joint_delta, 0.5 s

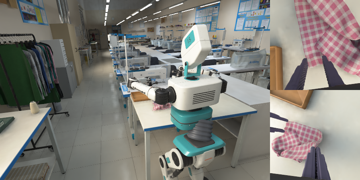R joints 88 40 -80 88 -80 82 39, 523 -131 126, 4 34 -94, 17 -93 -33, 2. L joints 94 25 -105 74 -70 66 -49, 547 72 38, -1 -30 -95, -100 6 -1, 41. Torso joints 276. Base. Camera -758 658 743, 89 -26 -37, -30 -95 -5

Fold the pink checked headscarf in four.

R500500500500500500500498 L509491476518475484597500 B500500500
